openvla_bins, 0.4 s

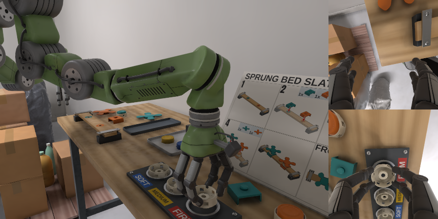R 84 173 532, 3 97 24, -85 15 -51, 39, tips 19 -28 146, 18 27 146, -18 27 146, -18 -28 146. L -538 -48 1351, 3 97 23, 31 21 -93, 126, tips 18 74 147, 18 -74 147, -18 -74 147, -18 74 147. Base. Camera 347, -3 -97 -24

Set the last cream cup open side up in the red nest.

126 136 130 128 128 128 49 128 128 128 128 128 128 128 128 128 128 128 128 128 128 128 128 128 128 255 128 128 128 128 128 128 128 128 128 128 128 128 128 128 128
